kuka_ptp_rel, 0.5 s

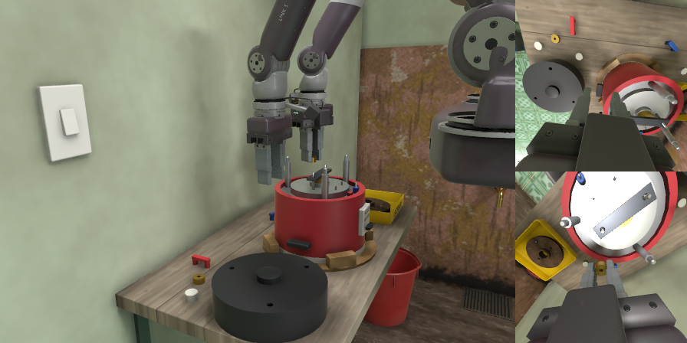R joints -18 25 30 94 -1 31 -136, 432 -67 193, 1 0 -100, 42 91 0, 21. L joints -10 21 37 90 1 31 5, 440 122 189, 0 -1 -100, -7 -100 1, 38. Torso joints 819. Base. Camera 58 804 402, 50 -83 -25, -86 -51 -3

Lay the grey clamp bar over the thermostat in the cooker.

R: PTP_REL {A1 -7.66, A2 -7.75, A3 0.46, A4 6.85, A5 -0.05, A6 0.45, A7 6.57}
R: GRIP(0.0)
L: PTP_REL {A1 11.26, A2 13.18, A3 -1.72, A4 -11.06, A5 0.08, A6 -0.21, A7 36.36}
